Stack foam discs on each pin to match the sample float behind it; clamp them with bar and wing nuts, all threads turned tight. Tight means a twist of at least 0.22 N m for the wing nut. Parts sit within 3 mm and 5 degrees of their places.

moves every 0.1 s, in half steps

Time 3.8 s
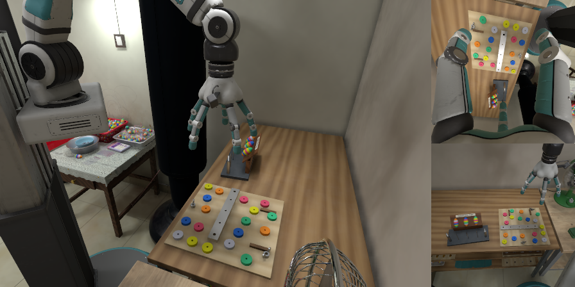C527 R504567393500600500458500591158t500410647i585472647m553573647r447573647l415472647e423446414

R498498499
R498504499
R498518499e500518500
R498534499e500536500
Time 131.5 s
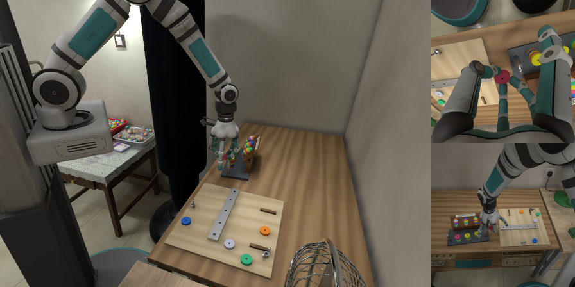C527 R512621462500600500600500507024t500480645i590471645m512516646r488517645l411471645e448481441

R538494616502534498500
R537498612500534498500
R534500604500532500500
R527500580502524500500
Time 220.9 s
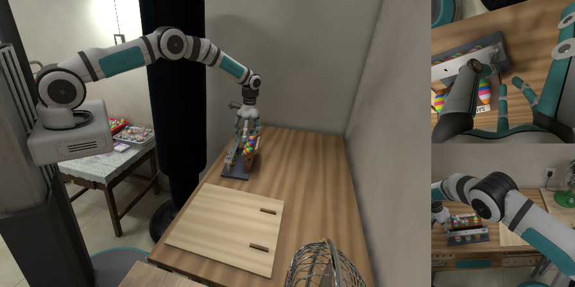C527 R540625517500600501600500505034t500477645i612464629m516521647r484521646l391465633e461518468

R463500489t500498501
R461500505t500496502
R466498515t500494502
R478498525t500493502
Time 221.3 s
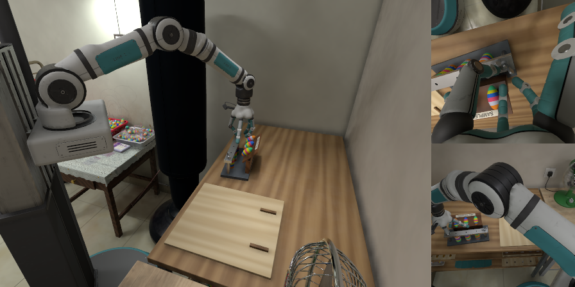C527 R533625517500600500600500505033t500478645i612464629m516521647r484521646l391465633e458512468

R491498533t500494502
R505498535t500496502
R516498528t500498501
R514498516
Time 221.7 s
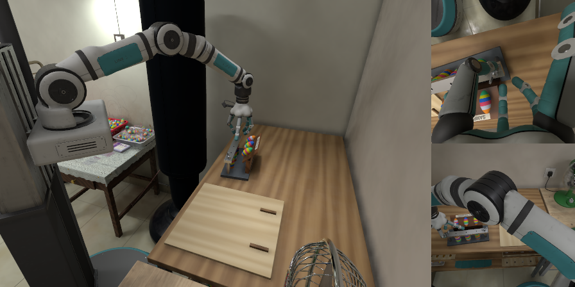C527 R533625524499600500600501506039t500470648i612464629m516521647r484521646l391465633e459517471

hold
Rt500503499
Rt500504499
Rt500505498
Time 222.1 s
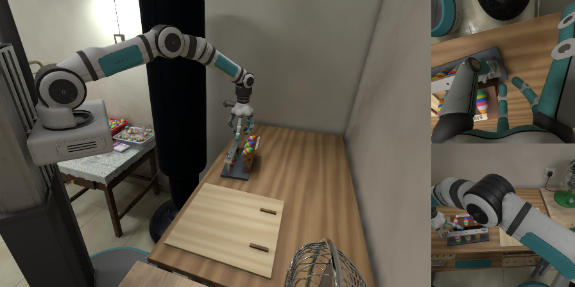C527 R534625525500600500600500505039t500470648i612464629m516521647r484521646l391465633e459518472

Rt500505498
Rt500505498
R499498496500498500500t500503499m498498500r501499500
R493500489500492500500r502498500
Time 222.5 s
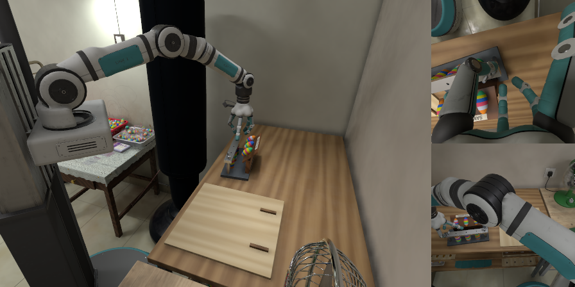C527 R534626525500600500600500507037t500471647i612464629m515520647r485521646l391465633e459518472

R488500482500484500500t500511495i499500502m495494497r505494497l498499498
R485502480500482500500t500520490i497501503m491487492r510487492l501500500
R484504482500482500500t500526484i494502505m487481486r513481487l503501503
R486504484500482498500t500519489i494502505m490486490r510487491l505502504
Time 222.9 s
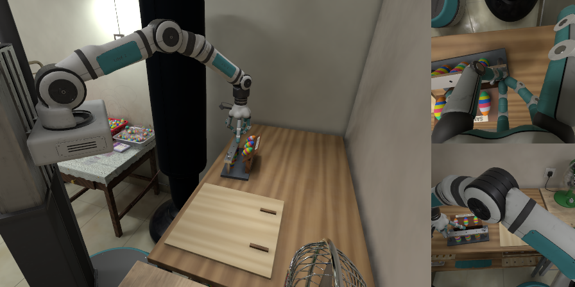C527 R530627522500600500598500520003t500488640i608465633m506506638r494506638l395466636e458514471

R492502485500484498500t500512493i494502505m495494496r505494496l504502503
R498500486t500505498i494502505m498500501r502499501l505502504
Rt500499501i494502504m500504503r498503503l506502504
Rt500503498i494502504m497501500r500499500
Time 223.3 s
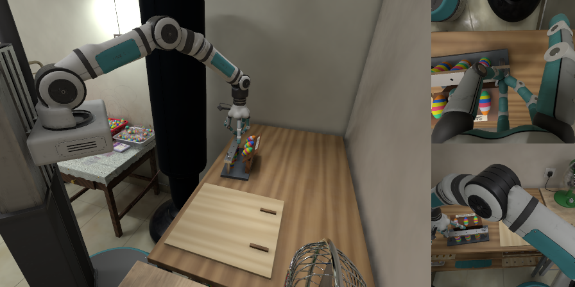C527 R530626521500600500597499525005t500488641i602467638m508506640r495508640l399468639e457512470

Rt500513491i494502504m492494494r505493495l501500501
R499504496t500514490i493502504m491492492r505492494l502500501
Ri493502504
R501506494t500513490i493502504r505492494l501500501
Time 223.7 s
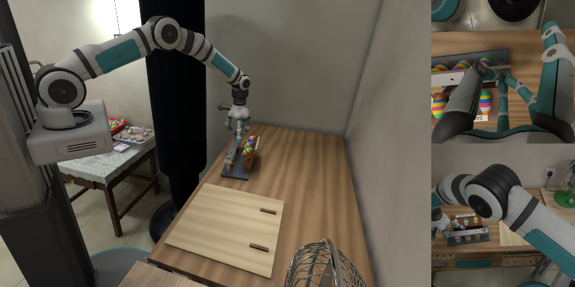C527 R530627521500600500597500525003t500490640i594470643m508507640r496507639l404468642e457512470

Ri495502503l502501501
Ri496501502l501501501
Rl500500499
Rl501500500
Rl500500499
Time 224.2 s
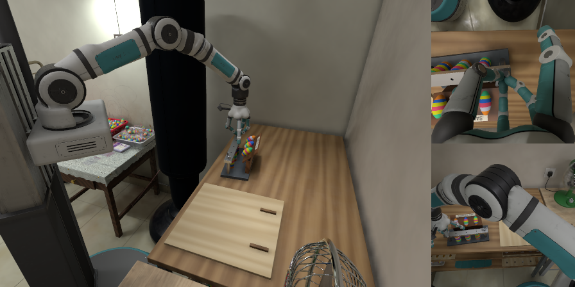C527 R530627521500600500597500525003t500490640i589471645m508507640r496507639l405469642e457512470

Rl504501502
hold
Rl505502503
R498498498
hold
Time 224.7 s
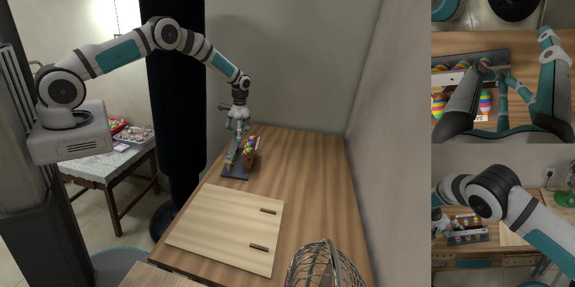C527 R530627521500600500597500525003t500490640i589471645m508507640r496507639l409471645e457512470

hold
hold
hold
Rt500507495i506498497m495497497r502497498l494498496
Rt500497502i515495491m500505503r496504504l487496492
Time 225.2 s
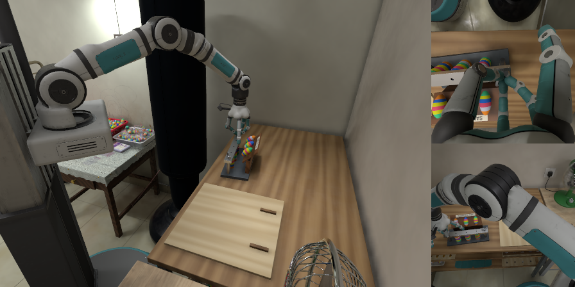C527 R530627521500600500597500525003t500490640i592470644m508507640r495507639l408470644e457512470

Rt500489506i517495490m505511506r492510507l482494488
Rt500488507i515495490m505511506r492510507l485495489
Ri511497491r492511507l489496491
Rr491512508l493498494
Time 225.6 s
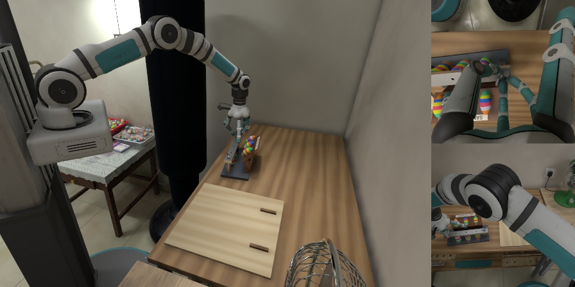C527 R529626521500600500597500525020t500478647i609465633m512517646r494510641l390464632e457512470

R501500496500496500500r490513508
R501496494500480500500r488515509
R501492494502466500500r492510505
R501488496502476500500r500499499
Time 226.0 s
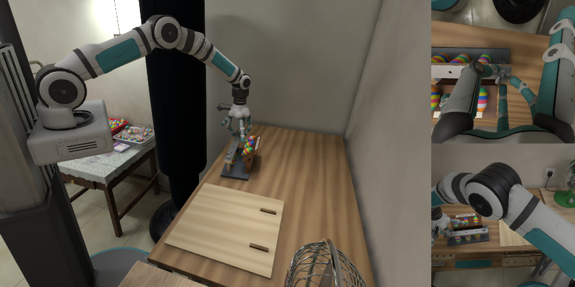C527 R530625520500600501592500540032t500477647i609465633m513517646r483523649l388464629e457511469

R498492498500492500500r503496497
Rr503496498
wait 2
Rr501499500
R499498496
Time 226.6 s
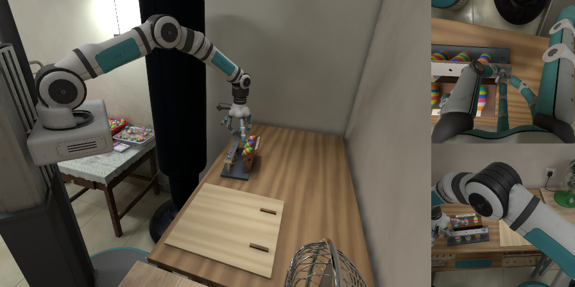C527 R530625520500600500591500541029t500477647i609465633m513517646r486518647l388464629e457511469

R499498494
hold
hold
hold
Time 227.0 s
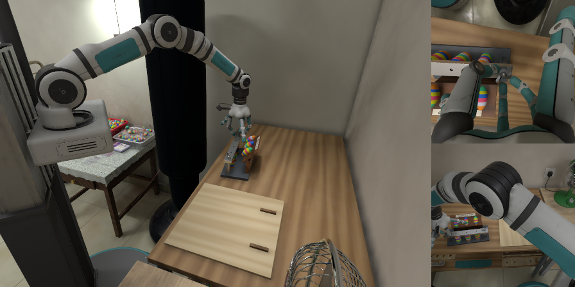C527 R530625520500600500591500541028t500477647i609465633m513517646r487518647l388464629e457511469

R498506498500494500500
R498512498500490500500
hold
R500500498
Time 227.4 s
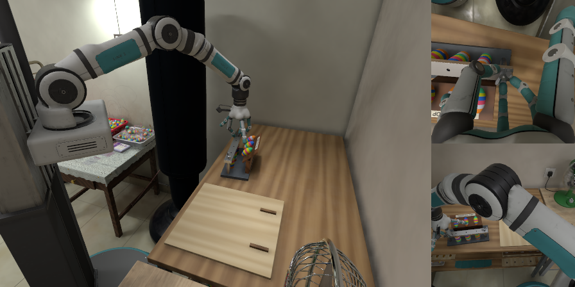C527 R530627520500600500589500545028t500477647i609465633m513517646r487518647l388464629e457512470

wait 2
R498500498t500503500m500499501r501498500
R498502498t500506500m498497501r503496500
Rt500506499m497496500r503496500
R498504498t500506500m496495500r504496500
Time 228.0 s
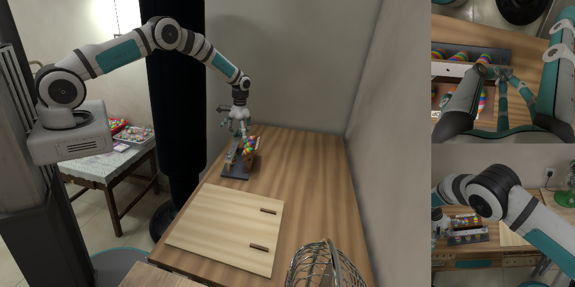C527 R530627520500600500589500545019t500483647i609465633m511515647r489514647l388464629e457512470

Rt500506500m496495500r504495500
Rt500499500m497496500r501499499
Rt500501499m499499499r502497498
Rt500513493i502499498m494491494r508489493l502500502
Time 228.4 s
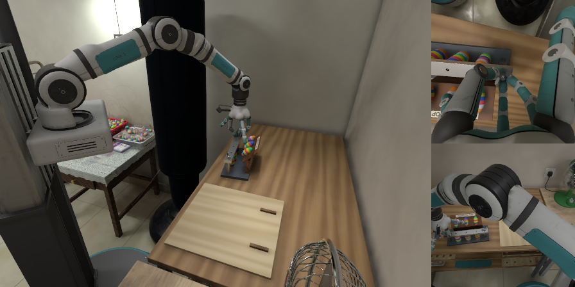C527 R530627520500600500589500545016t500484647i609465633m509512647r490514647l387464629e457512470

R499504496t500524485i499500500m488485488r514482487l505501504
Rt500530478i496501503m484479482r518476480l506502505
Ri495502504l506502505
Rt500528479i496501503r515477481l506502505
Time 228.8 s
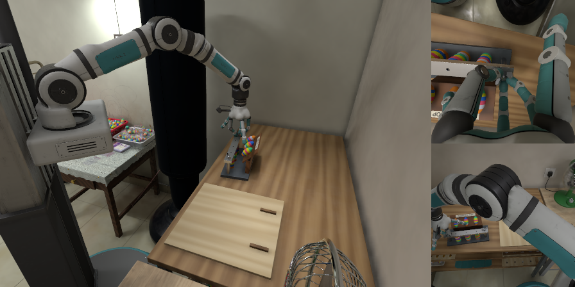C527 R530627520500600500589500545012t500487646i602467639m508511646r492513647l392464633e457512470

R498502500502502500500i498500501
R498502498502514500500i499500500l506503505
R500502498502534502500m485479482l506503504
R500502498500560502500r513476482l506503504
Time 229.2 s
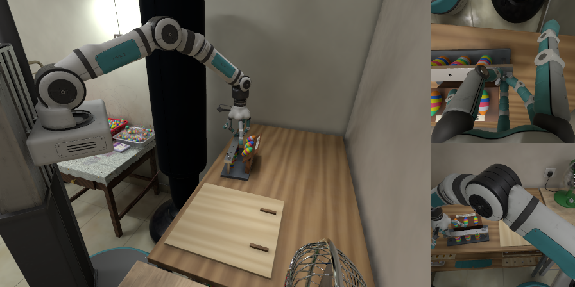C527 R530627520500600500596500528011t500487646i596469643m509511646r495514647l399467639e458512470

R500502500500582500500l506502504
R500502500502596500500i504499497r509474482l507502504
R500502500502602500500m483480482r506472481l507502504
R502502500500606500500r503470481l506502503
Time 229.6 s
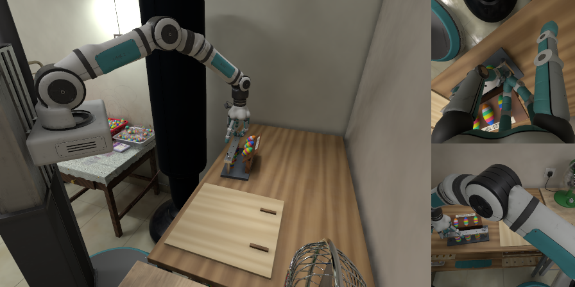C527 R530627520500600500592500460012t500487646i595469643m508508645r500518646l407470643e457512470

R500502498500604502500t501528479m484481483r501467481l505502503
R499502494502600502500t501528480m485484485r500466481
R497502492500596502500t501527480m486486487r498465481
R491502489500590502500t500526480m488490489r506474483l501500500
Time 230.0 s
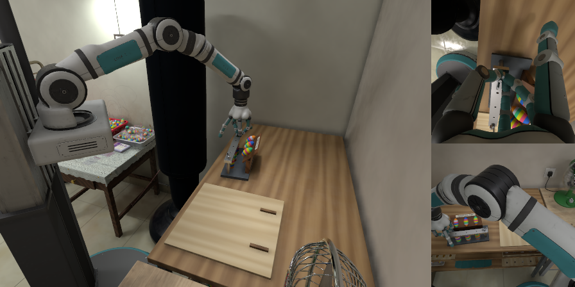C527 R531627521500600501542500409004t500489645i595469643m507501641r500511644l411471645e458513470

R493502491500582502500m486490488
R493502491500576502500r505480486
R495502493500570502500m482490487r501480488
R497502492500562502500m485494490r501480488
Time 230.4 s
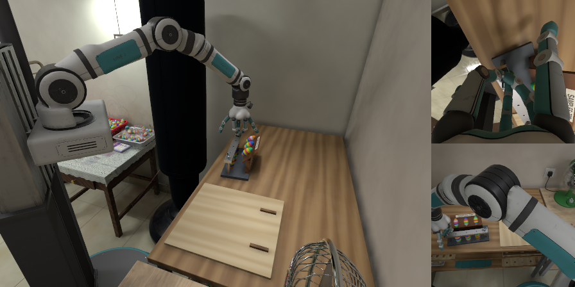C527 R530627521500600501490501401006t500489645i595469643m509497640r506511641l411471645e458512470

R499502492500556500500
R499502492500552500500m484494490r499480489
R499502492500548502500
R501502490500542502500
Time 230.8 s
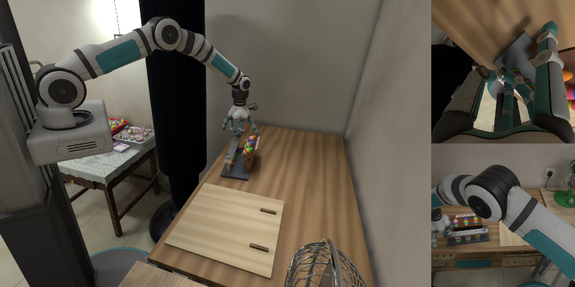C527 R530627521500600501456501410008t500489645i595469643m511496639r509511640l411471645e457512470

R501502490500536500500r498480490
R501502490500524500500
hold
Rm482496491
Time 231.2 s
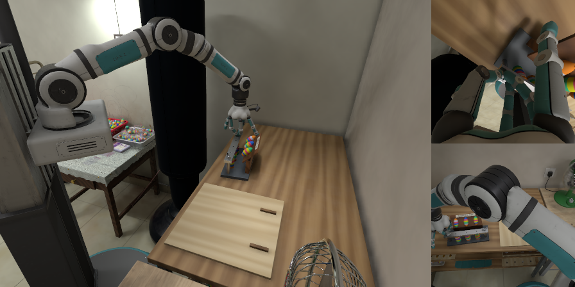C527 R530627521500600501445501416009t500490644i595469643m512495639r510511640l411471645e458513470

hold
R498498498500500500500
hold
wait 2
R498498498500500500500
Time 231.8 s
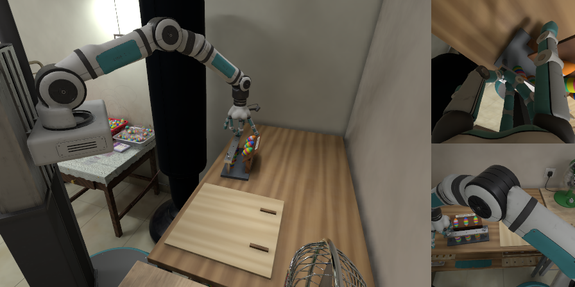C527 R530627521499600501446501416009t500490644i595469643m512496640r510511640l411471645e458513470

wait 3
Rt500523483m484494490r497481490
Rt500512493i502499499m494496496r500492496
Rt500499500i501500500m501500500r499500500
Rm501501500r498500500
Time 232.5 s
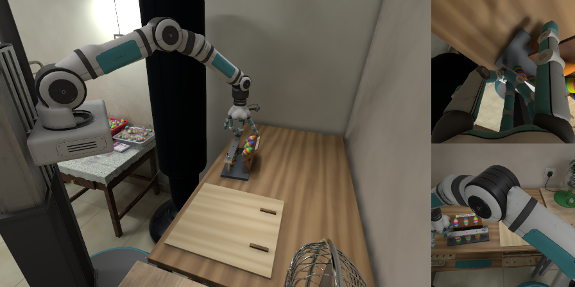C527 R529627521499600501446500416011t500490645i595469643m514495640r511512640l411471645e458513470

Rm500501500r497501500
Rt500500499m500502500
Rt500498500i503499498m500504501r493502502l497499499
Rt500493500i506498496m501509502r487506504l493498497
Rt500489501i512496491m504512504r478508507l486495492
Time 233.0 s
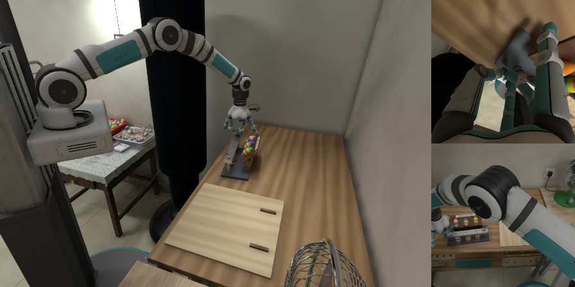C527 R530627521499600501446500416015t500487645i594470644m516497640r511513638l409470644e458513470

Rt500488502i510497493m501515506r475509509l487496492
Rt500490502i513496490m499513505r474509509l488496491
Rt500496501i509497493m497510503r471504508l490497492
Rt500502500m497506501r473500506l492497493
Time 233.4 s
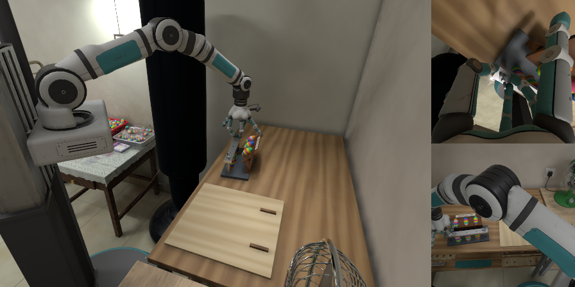C527 R530627521499600501446500416034t500473647i606466635m515514646r493527646l393465634e458513470

Rt500504500i504498497m499503501r477496504
Rt500504500i504498496m498502501r498496500l497499497
Rt500501500i505498496m499502501r509498498
R501486494500490498500t500501500m499501501r513496498
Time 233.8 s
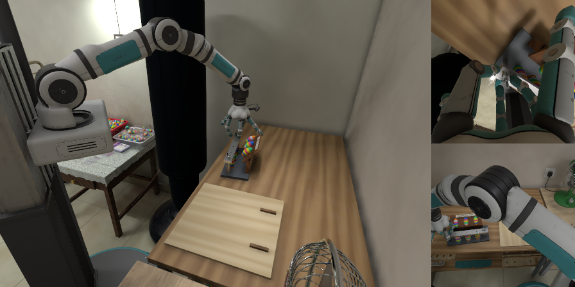C527 R529627522499600501446500416034t500478647i610464632m513517646r477521649l388463630e457513470

R502464488500470498500t500502499m499500500r509498497
R502458488500446500500t500506498i499501501m497497498r507495497l502501503
R499468492500428500500t500501500i501500499m499500500r504497499l499500500
R498486498500418500500t500499501m500501501
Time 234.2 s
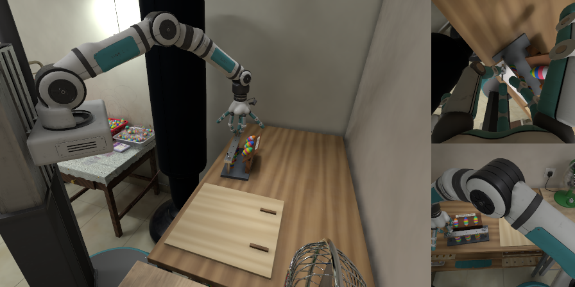C527 R530621520500600501480501402024t500481645i611464630m511516646r487517646l388464630e456508469

R498494498500414500500r500500501
R498504498500416500500m501501500
R498512498500420500500
R498522498500438500500
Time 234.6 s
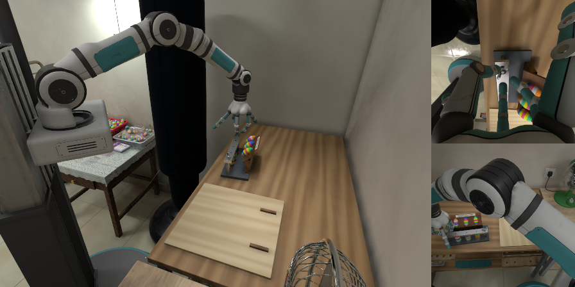C527 R530622520500600500541500409027t500479647i613464629m512518647r487517647l388464630e456509469

R498532498500460500500
R498528498500478500500
Rt500501500
R500500498502498498500t500504500m498497500r502497500
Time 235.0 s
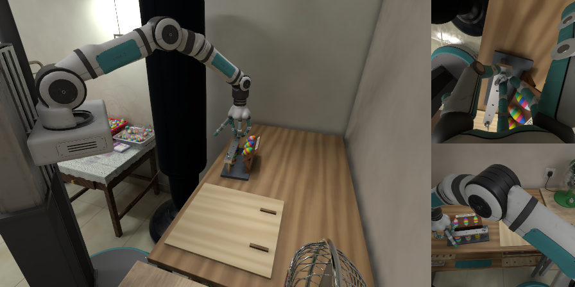C527 R530627520500600500559500419027t500479647i613464629m513518646r487517647l388464630e457512470

Rt500505500m498496500r503496500
R499502496t500505500m497496500r503496500
Rt500505500m497496500r503496500
Rt500501500m497496500r503496500
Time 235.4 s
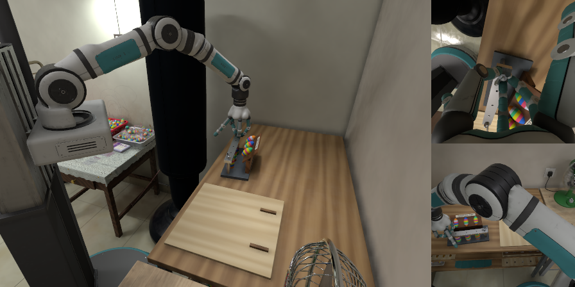C527 R530627520500600501559501419017t500484647i613464629m510514647r490513647l388464630e457512470

Rt500499500m497496500r503496500
Rm497495500r500500499
Rt500503499m499499499r501499499
R498504498t500516492i497501503m494492494r507491494l501500501
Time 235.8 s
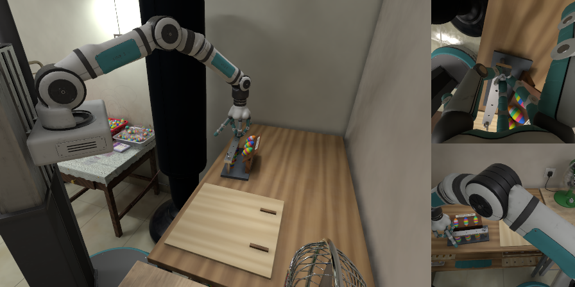C527 R530627520500600501559500419014t500483647i613464629m508511647r491512646l388464630e457512470

Rt500526483i495501504m489484487r513483487l504501503
Rt500530478i494502505m485479482r516478482l507502506
Rt500528479i494502505m486479482l506502505
Ri494502505r515478482l506502505
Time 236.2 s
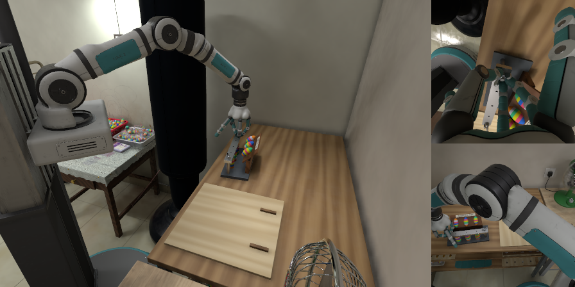C527 R530627520500600501559501419009t500487646i607465634m506510646r493511646l394465635e457512470

R497502495500510500500i494502505m488479483l506502505
R497500495500524500500i494502504l506502504
R499500496500534500500i494502504m488480484r514478482l503501502
R499500496500536500500i494502504r513477482
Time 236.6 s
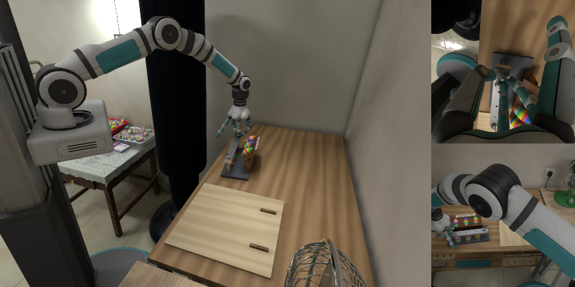C527 R530627520500600501546500411009t500487646i600468639m507509645r494511646l402468642e457512470

R499500496500536500500i493502504
R501500496500538500500i493502504m485482484r510476482l497499498
R501500496500538500500
R503498496500536500500i495502502r508475483
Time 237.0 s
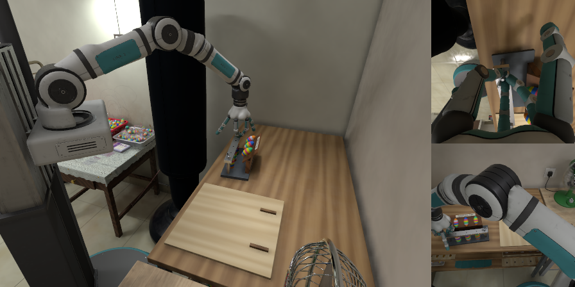C527 R530627520500600501520501402009t500487646i593470644m509508645r497512645l403468642e457512470

R503498496500536500500m483484484r506474483
R503498496500538500500
R503498496500538500500m481485484r505473482
R503498496500538500500
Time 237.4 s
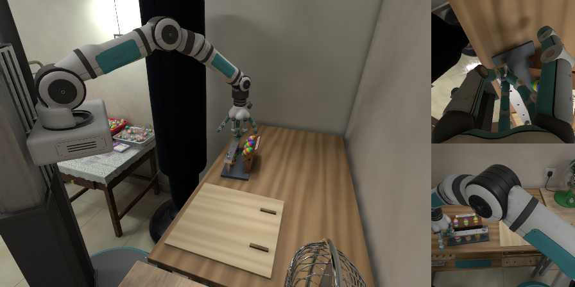C527 R529627520500600501494501400010t500487646i589471645m511506645r497513645l402468641e458512470

R503498494500538500500t501527480m479487484r505472482
R499498496500538500500t501527480m482489486r507471481
R498498498500538498500
R499498496500538500500t501527480m481492487r504471480
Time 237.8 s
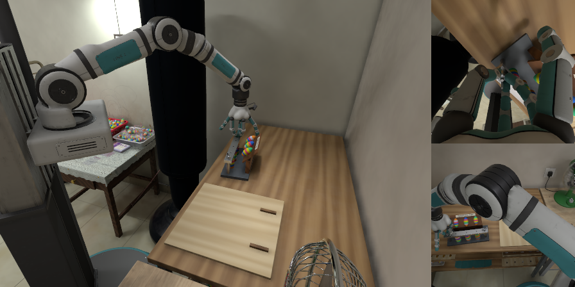C527 R530627520500600501467501406009t500487645i589471645m511504644r499513645l402468641e458512470

R501498496500538500500t502527480m479492487r502469480
R503498496498540500500t502527480m478493488r499469481
R501498496498530500500t503527480r498468481
R501498496500516500500t503527480m477493487r498467480
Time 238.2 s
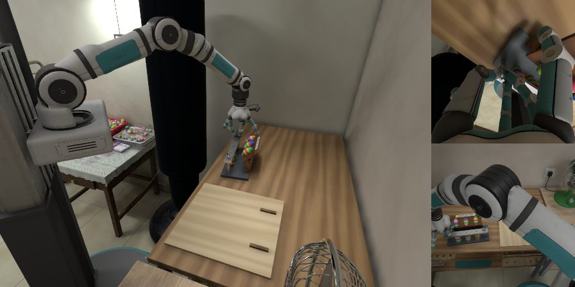C527 R530627520500600501446500416010t500487645i589471645m512504645r501514644l402468641e458512470

Rt503527480m477494487r496467481
R503498494t504527480m476494487r496466481
R498498498500500500500t504527480r495466481
Rt504527480m476495488
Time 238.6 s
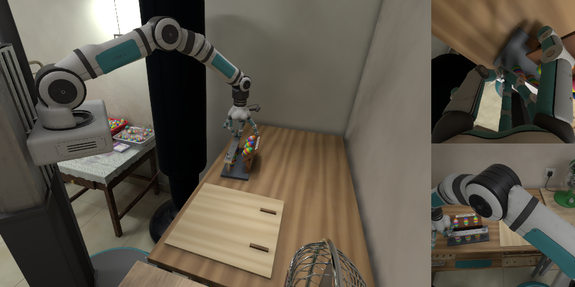C527 R530627520500600502446501416010t500487645i589471645m512504645r501514644l402468641e458512469

Rt505527480r494465480
Rt505527480m475496488
Rt505527480r493464480
Rt502516490m488495493r500478488l499500499
Rt500502499m499500499r500498499l499500500
Rt500499500m500501500r499500500
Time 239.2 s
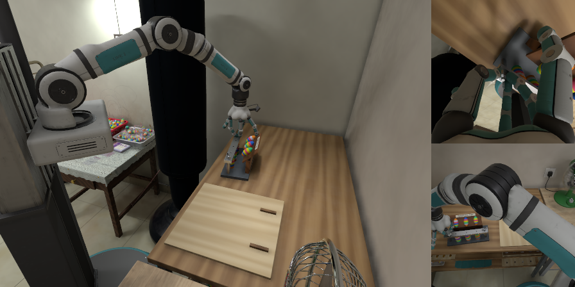C527 R530627520500600502446501416013t500487646i589471645m513505645r502515645l403468642e458512469

Rr498500500
Rt500499500m499501500
Rt500499500r497500500l501500501
Rt500495500i502499499m501505500r493503501l500500501
Rt500491501i511496494m502511501r488505502l493498495
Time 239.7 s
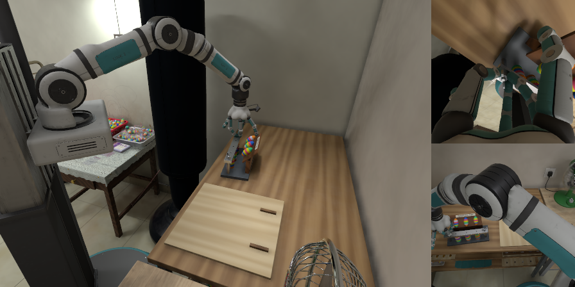C527 R529627520500600501445501417016t500485645i589471645m515506645r502517644l401468641e458512470

Rt500490501i513496492m503513501r486505502
Rt500491501i516495490m499510501r486504502l489496491
Rm499507501r487503502
Rt500501500i508497495m498505502r488501503l493498494
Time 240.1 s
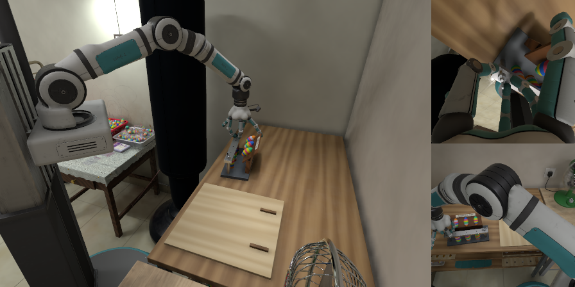C527 R530627520500600501445501417033t500474646i606466635m514517645r491523645l392465634e458512469

Rt500504500i507498495m498504502r489498502l496499496
Rr490495501l497499497
Ri503499497r498495500
R499490496500504500500r505497500l496499496
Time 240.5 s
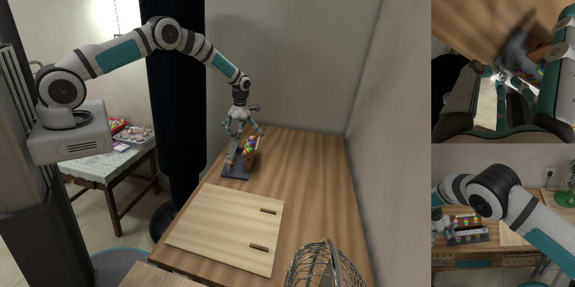C527 R530627520500600501445501417034t500478646i611464631m513520647r479519647l390464632e457512470

R501466494498504500500m499501501r508499500
R499438492t500495500m503503500r502503499l497499497
R490418486t500491500m505504499r500506498l497499497
R465418473t500489500m507506499r495508499
